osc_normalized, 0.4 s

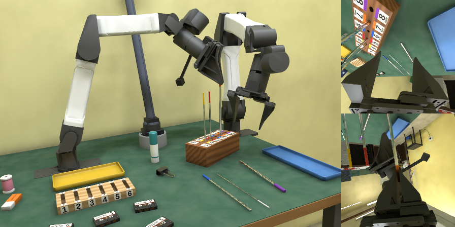R 188 171 1012, 61 54 -58, -66 75 -1, 6. L 275 210 892, 5 -38 -92, 73 64 -23, 75. Camera 987 -324 1137, -90 37 -23, 39 92 -6

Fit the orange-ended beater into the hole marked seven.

[-0.003, -0.013, -0.140, 0.022, -0.001, 0.006, 1.00, 0.000, 0.000, 0.000, 0.000, 0.000, 0.000, -1.00]
